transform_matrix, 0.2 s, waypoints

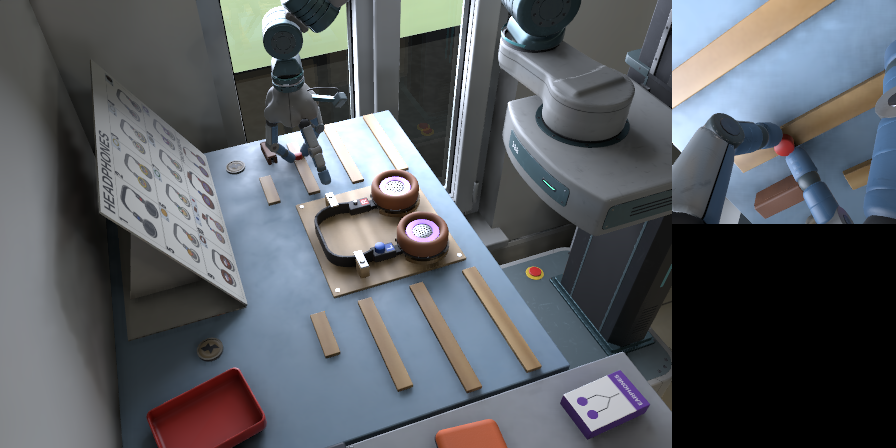R 523 -254 16, 0 0 -100, 97 24 -1, 13, tips 0 -16 157, 112 0 148, 0 16 157, -111 0 148. Camera 716 716 768, -19 -69 -70, -95 31 -5
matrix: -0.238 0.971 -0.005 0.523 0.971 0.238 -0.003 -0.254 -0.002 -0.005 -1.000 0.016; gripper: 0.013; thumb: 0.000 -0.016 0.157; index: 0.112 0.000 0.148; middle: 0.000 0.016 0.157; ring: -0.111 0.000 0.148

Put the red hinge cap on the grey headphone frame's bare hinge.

matrix: -0.239 0.971 -0.004 0.523 0.971 0.239 -0.003 -0.254 -0.002 -0.005 -1.000 0.029; gripper: 0.000; thumb: 0.000 -0.009 0.154; index: 0.105 0.000 0.153; middle: 0.000 0.005 0.151; ring: -0.104 0.000 0.153
